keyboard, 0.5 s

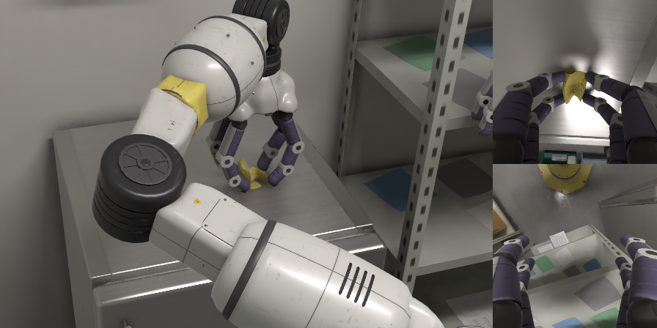R 596 737 1298, 0 100 0, -100 0 3, 202, tips 29 -117 235, 29 116 235, -29 116 235, -29 -116 235. L 45 894 1328, 0 100 0, 92 0 39, 40, tips 30 34 233, 29 -32 233, -29 -33 233, -29 32 233. Camera 1768, 2 55 83, 100 -3 0

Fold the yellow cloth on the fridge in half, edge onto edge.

L> a1 s1 x12 thumb 0 -4 1 index 0 1 1 middle 0 1 1 ring 0 -1 1
